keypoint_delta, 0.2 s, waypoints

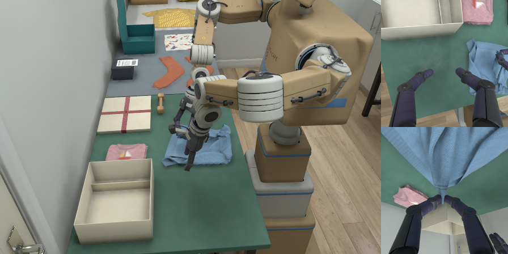R -45 780 989, -30 91 -30, 70 0 -72, 1, tips 0 -13 148, 0 5 148. L -21 732 795, -26 95 16, 2 -16 99, 45, tips 0 31 146, 0 -31 147. Base. Camera 1694, -1 60 80, 100 1 0

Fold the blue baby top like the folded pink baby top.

R505513487505497486500497494t500511496i500485493 L500500500500499504500501496i500500500 B500500500
